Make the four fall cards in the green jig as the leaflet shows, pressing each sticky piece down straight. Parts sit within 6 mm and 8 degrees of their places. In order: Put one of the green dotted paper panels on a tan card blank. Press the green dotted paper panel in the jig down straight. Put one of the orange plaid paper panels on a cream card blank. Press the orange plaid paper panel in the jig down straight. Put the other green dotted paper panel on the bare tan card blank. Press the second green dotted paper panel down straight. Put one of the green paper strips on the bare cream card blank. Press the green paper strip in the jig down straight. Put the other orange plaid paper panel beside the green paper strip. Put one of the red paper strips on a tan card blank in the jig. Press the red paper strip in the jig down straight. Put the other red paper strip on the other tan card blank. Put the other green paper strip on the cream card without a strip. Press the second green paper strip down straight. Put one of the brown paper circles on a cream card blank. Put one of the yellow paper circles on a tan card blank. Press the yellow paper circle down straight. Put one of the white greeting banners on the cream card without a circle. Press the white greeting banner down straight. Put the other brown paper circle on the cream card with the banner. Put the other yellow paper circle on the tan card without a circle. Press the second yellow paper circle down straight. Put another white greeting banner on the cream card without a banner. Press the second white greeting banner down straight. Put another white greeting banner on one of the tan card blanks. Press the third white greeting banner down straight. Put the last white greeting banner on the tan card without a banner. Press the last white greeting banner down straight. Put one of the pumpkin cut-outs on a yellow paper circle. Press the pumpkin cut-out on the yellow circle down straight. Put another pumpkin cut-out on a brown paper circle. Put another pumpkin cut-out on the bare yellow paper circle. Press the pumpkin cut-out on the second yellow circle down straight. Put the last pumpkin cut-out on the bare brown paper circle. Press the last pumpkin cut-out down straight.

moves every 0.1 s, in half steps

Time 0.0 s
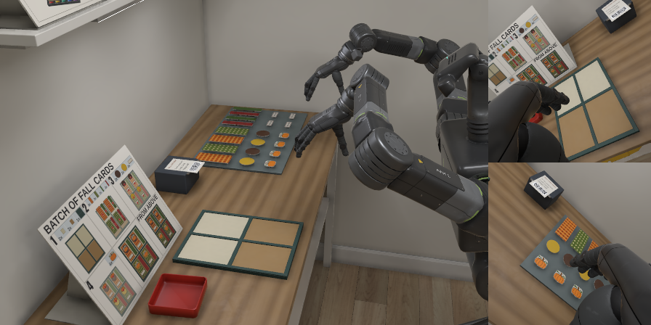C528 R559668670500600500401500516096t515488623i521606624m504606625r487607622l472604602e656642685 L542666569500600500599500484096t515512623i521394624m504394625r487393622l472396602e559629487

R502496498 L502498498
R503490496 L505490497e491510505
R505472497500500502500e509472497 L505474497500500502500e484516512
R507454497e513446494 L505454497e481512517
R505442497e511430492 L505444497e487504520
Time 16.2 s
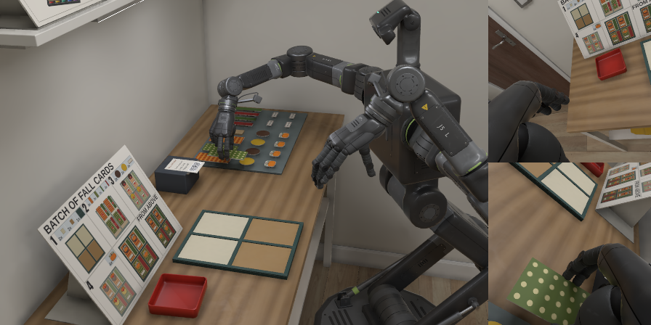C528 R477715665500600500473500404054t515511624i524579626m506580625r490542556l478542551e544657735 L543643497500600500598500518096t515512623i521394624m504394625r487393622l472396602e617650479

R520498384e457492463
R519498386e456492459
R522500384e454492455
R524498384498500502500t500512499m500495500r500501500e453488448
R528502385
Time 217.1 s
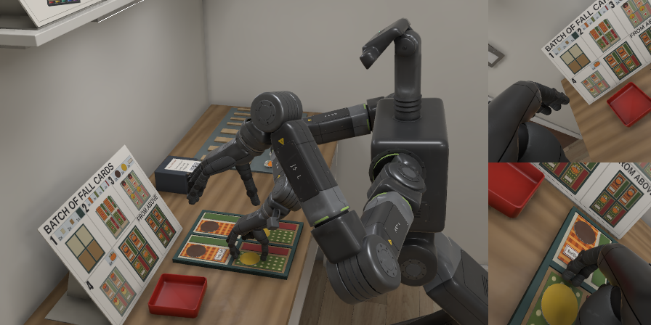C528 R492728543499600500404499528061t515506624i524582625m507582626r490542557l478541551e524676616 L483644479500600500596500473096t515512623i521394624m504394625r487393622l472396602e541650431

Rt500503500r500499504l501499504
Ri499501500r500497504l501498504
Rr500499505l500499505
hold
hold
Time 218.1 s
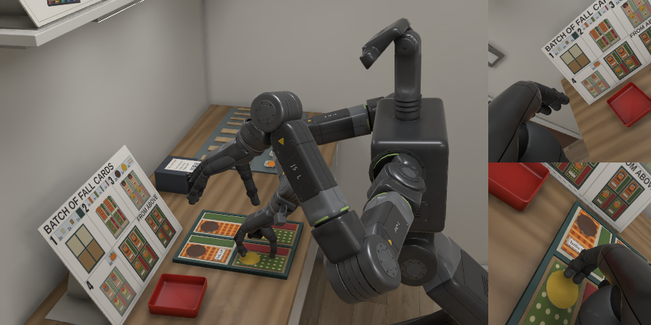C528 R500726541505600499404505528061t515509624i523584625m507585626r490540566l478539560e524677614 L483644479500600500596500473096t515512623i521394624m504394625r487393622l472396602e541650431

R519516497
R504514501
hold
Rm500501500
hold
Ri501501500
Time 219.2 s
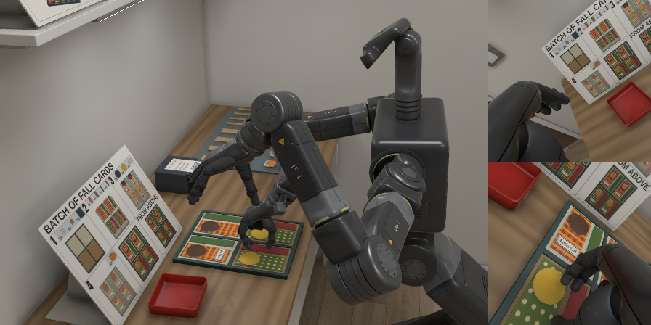C528 R498721547506600498404506528034t515522624i524571625m506571625r490540566l478539560e524675619 L483644479500600500596500473096t515512623i521394624m504394625r487393622l472396602e541650431

R445482599t501505499i500497499m500498499r500501498l501501498
R440488604t500501500i500498500m500498500r500501500l501500500
R437488606500500502500t500503500e519482588
R439488608t500500501i500501500m500500501r500500501l500500501e524480584
R441488608t500506499i499498499m500498499r500500499l500500499e528482579
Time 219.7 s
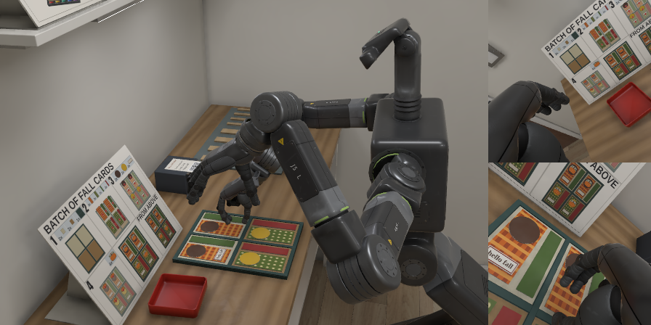C528 R483718573506600498404506528031t515524624i524570625m506570625r490541566l479539559e528671641 L483644479500600500596500473096t515512623i521394624m504394625r487393622l472396602e541651431

R447488611t500499500i500499500m500499500r500499500l500501500e533488576
R450490616502500502500t500504499i500497500m500498499e536488572
R458492617t501506499i500496500m500497500r500500497l500500498e538490570
R464492620t500500501i500501500m500500501r500500501l500499500e542492567
R470492621t500503500i500499500m500498500r500501500e547494566
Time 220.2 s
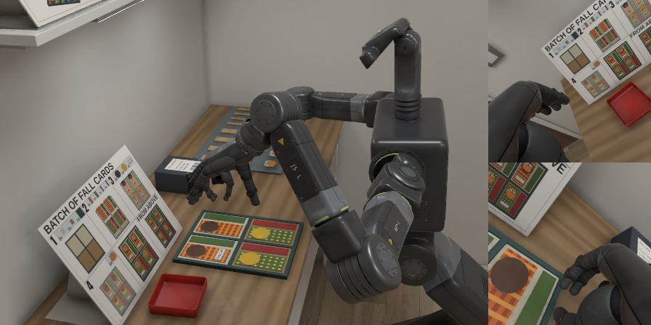C528 R471716601505600499404505528024t515528624i524567625m506567625r490540565l479539558e537668659 L483644479500600500596500473096t515512623i521394624m504394625r487393622l472396602e541651431

R475492624500502502500t499496501i500502501m500502501r500500502l500500502e551496564
R483494623m500501500e552494560
R489496624502500502500i500501500e554494557
R495496625t500498500e558494555
R502498624500500502500e559496551
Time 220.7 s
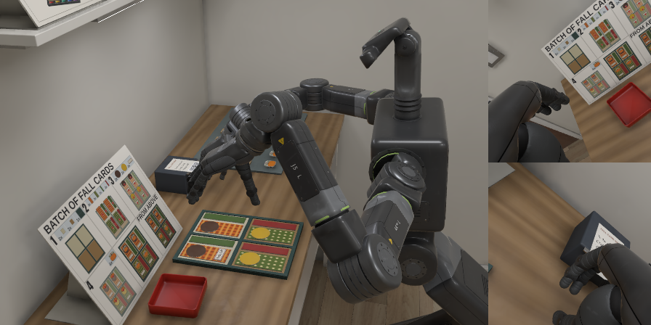C528 R468715632504600499404504528027t515526624i524568625m506568625r490540566l478539560e550667674 L483644479500600500596500473096t515512623i521394624m504394625r487393622l472396602e541650430

R506498624e560496547
R506496624500500502500e559496541
R507496626502500502500e555496535
R509498625e552498530
R514500621e550496528
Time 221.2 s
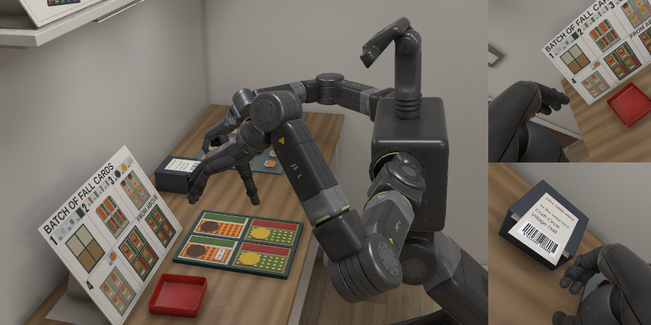C528 R469715662503600499404503528028t515525624i524568625m506568625r490540566l478539560e564666684 L483644479500600500596500473096t515512623i521394624m504394625r487393622l472396602e541650430

R518500624500502502500
R524498625
R530498622
R537500619502500502500
R543500618
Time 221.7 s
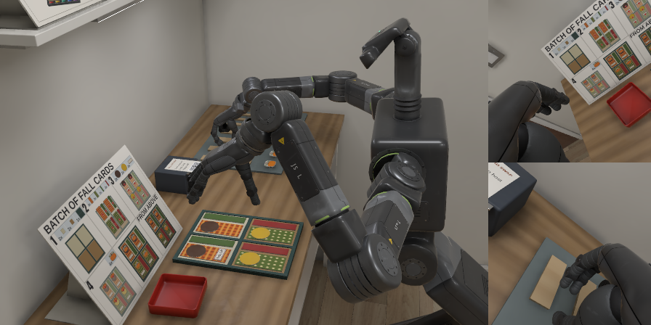C528 R475715692502600500404502528028t515525624i524568625m506568625r490540566l478539560e575666689 L483644479500600500596500473096t515512623i521394624m504394625r487393622l472396602e541651431

R547498614e546494515
R554500613500500502500e547492513
R558500610
R562500609
R567500603
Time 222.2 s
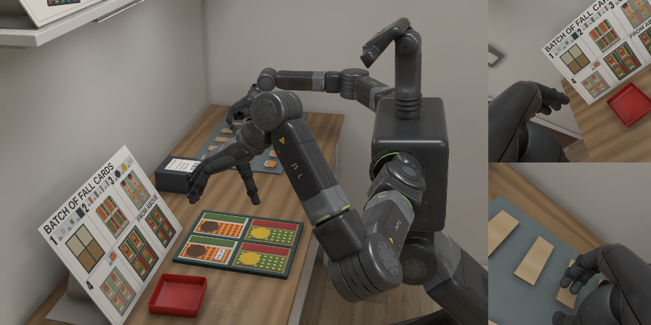C528 R489716720501600499404501528028t515525624i524568625m506568625r490540566l478539560e586665692 L483644479500600500596500473096t515512623i521394624m504394625r487393622l472396602e541651430

R569498604502500502500
R572500602
R572500602
R567500593
R553500575
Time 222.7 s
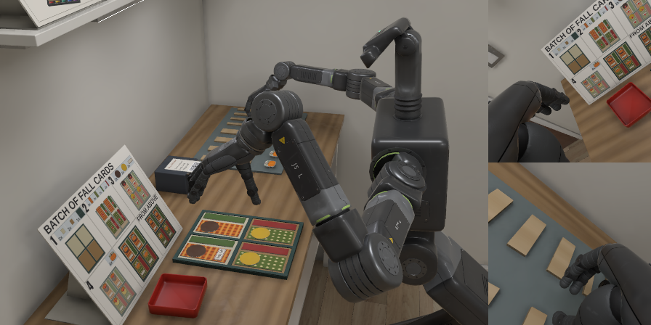C528 R506716744499600500404500528028t515525624i524568625m506568625r490540566l478539560e591666693 L483643480500600500596500473096t515512623i521394624m504394625r487393622l472396602e541651430

R535500550
R517500523
R505498505502500500500
hold
hold
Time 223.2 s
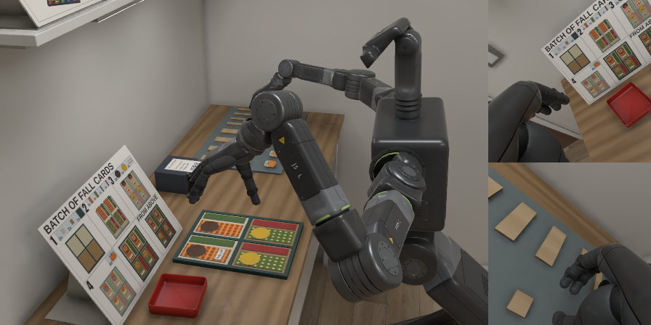C528 R509716749499600500404499528028t515525624i524568625m506568625r490540566l478539560e591666693 L483644480500600500596500473096t515512623i521394624m504394625r487393622l472396602e541651430

hold
hold
R498498498
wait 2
B499497500
B498487501
R500498500 B496472501
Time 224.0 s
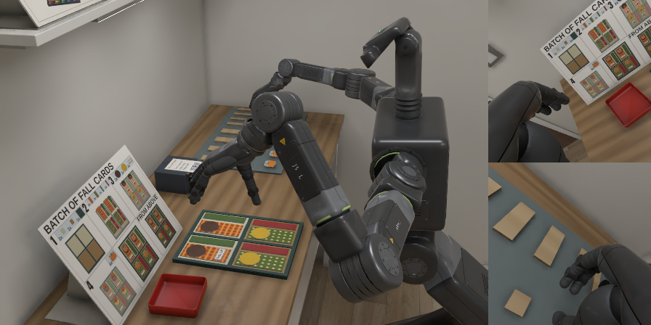C528 R509715751500600501404499528028t515525624i524568625m506568625r490540566l478539560e592666695 L484644481500600501596500473096t515512623i521394624m504394625r487393622l472396602e542651432

B494458501
B492449501
B491444502
B492444502
B492448502
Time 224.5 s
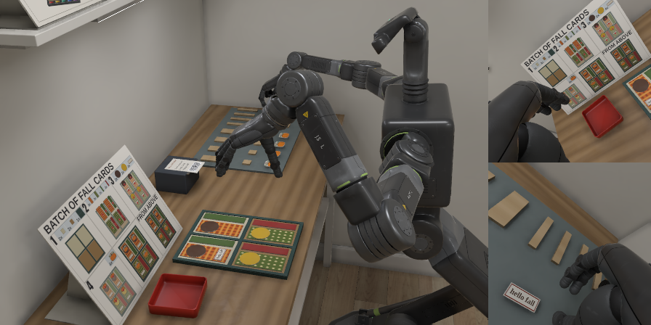C528 R519717774499600500404499528028t515525624i524568625m506568625r490540566l478539560e601666719 L495643505500600500596500474096t515512623i521394624m504394625r487393622l472396602e553651456

B494458502
B495470501
B498485501
hold
hold
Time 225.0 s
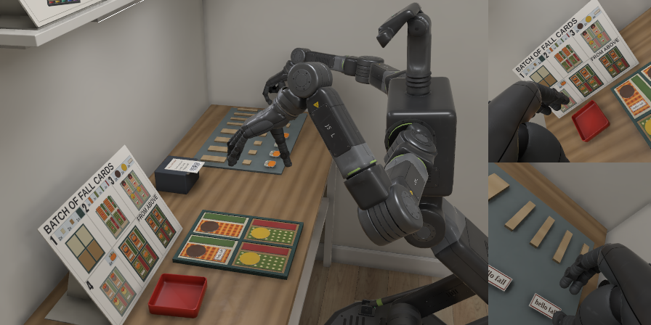C528 R523716786499600500404499527028t515525624i524568625m506568625r490540566l478539560e607666731 L501644516500600500597500474096t515512623i521394624m504394625r487393622l472396602e560651468

hold
hold
hold
hold
hold
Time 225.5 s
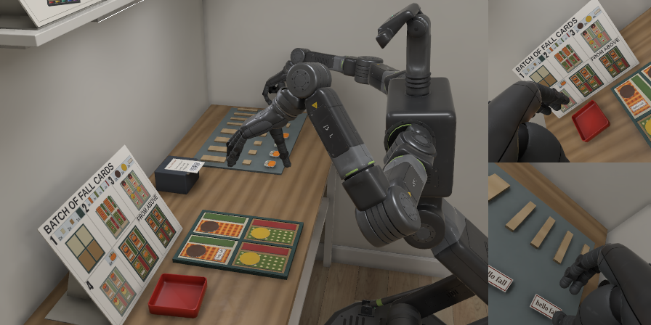C528 R523717786499600500404499527028t515525624i524568625m506568625r490540566l478539560e606666731 L501643516500600500597500474096t515512623i521394624m504394625r487393622l472396602e559651468

hold
R500516498
R500536500
R500554500
R500556500
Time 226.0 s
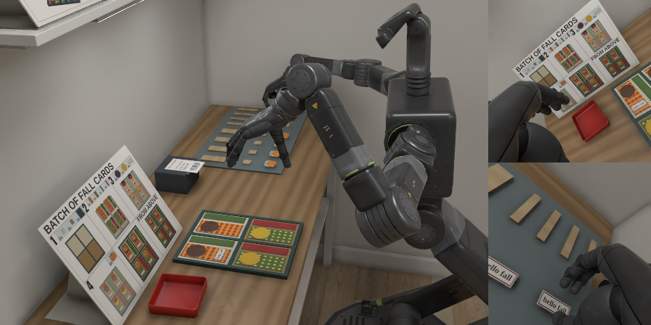C528 R523724786499600500404499527028t515525624i524568625m506568625r490540566l478539560e605669731 L501644516500600500597500474096t515512623i521394624m504394625r487393622l472396602e559651468

R500548500
R500534500
R502514500
R502504498
hold
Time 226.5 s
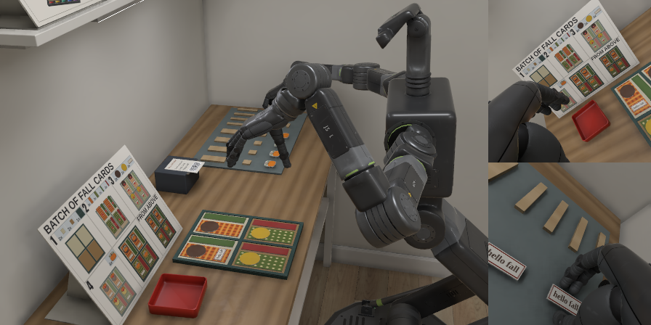C528 R523730786499600500404499527027t515526624i524568625m506568625r490540566l478539560e604672730 L501644516500600500597500474096t515512623i521394624m504394625r487393622l472396602e559651468

Rt500502500i500498500m500497500
Rt500504500i500496500m500495500
Ri500496500
Rt500504500i500496500m500495500
Rt500505500i500495500m500495500
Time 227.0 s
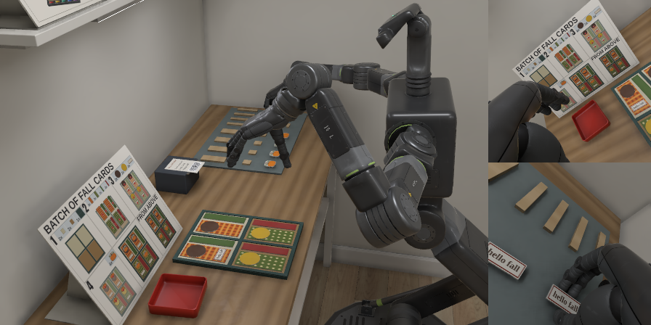C528 R524730786499600500404499527020t515527624i524563625m506562625r490540566l478539560e604672730 L501644516500600500597500474096t515512623i521394624m504394625r487393622l472396602e559651468

Rm500495500
R498502500t500506500i500495500m500495500
Rt500503500i500499500m500499500
Rt501508498i500498499m500498498r500500499l500500499
Rt501513496i499497498m500496497r500500497l501500497
